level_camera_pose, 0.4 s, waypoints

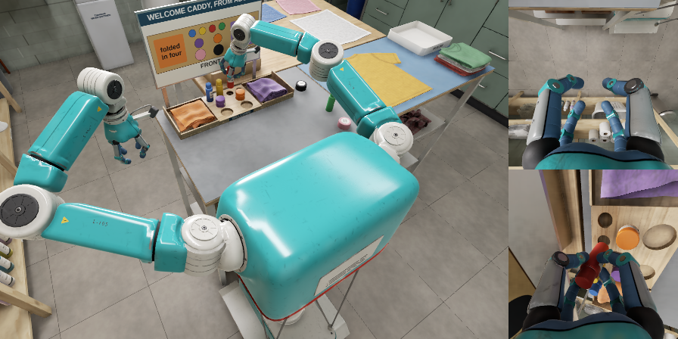R -76 636 996, -25 94 24, -25 18 -95, 23, tips 0 -17 123, 16 0 122, 0 19 123, -22 0 122. L -320 590 532, 1 100 0, 97 -1 -24, 40, tips 0 27 123, 27 0 123, 0 -27 123, -27 0 123. Base. Camera 747, 2 78 63, 100 -2 0
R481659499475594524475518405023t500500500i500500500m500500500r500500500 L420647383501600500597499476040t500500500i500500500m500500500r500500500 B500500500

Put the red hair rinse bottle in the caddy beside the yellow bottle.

R479666500475594525475518405008t500508496i492500496m499486494r511500496 Lt500501500i501500501
